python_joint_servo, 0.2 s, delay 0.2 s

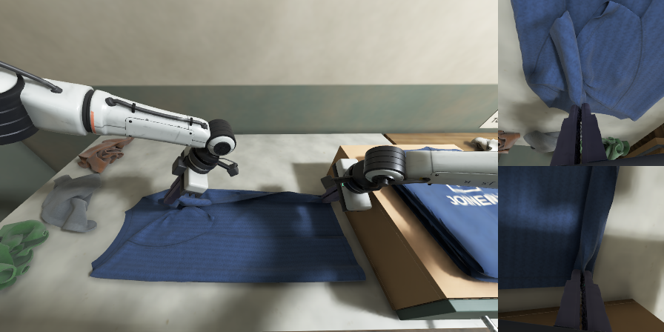R joints 106 57 -123 119 -113 59 -21, 484 -259 833, 37 0 -93, 93 0 37, 4. L joints 107 16 -120 94 95 -103 -2, 440 228 895, -5 64 -76, -96 -24 -13, 4. Torso joints 317. Base. Head 0 43. Camera 153 0 1291, 73 0 -68, 0 -100 0
right.servo_j([1.856, 0.992, -2.149, 2.074, -1.976, 1.033, -0.360])
right.gripper.move(0.004)
left.servo_j([1.860, 0.287, -2.097, 1.648, 1.666, -1.806, -0.036])
left.gripper.move(0.004)
torso.move(0.317)
base.move(0.000, 0.000, 0.000)
head.move(-0.001, 0.752)

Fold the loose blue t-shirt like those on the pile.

right.servo_j([1.856, 0.993, -2.149, 2.075, -1.979, 1.033, -0.358])
right.gripper.move(0.001)
left.servo_j([1.823, 0.327, -2.099, 1.711, 1.689, -1.772, 0.131])
left.gripper.move(0.002)
head.move(-0.003, 0.752)
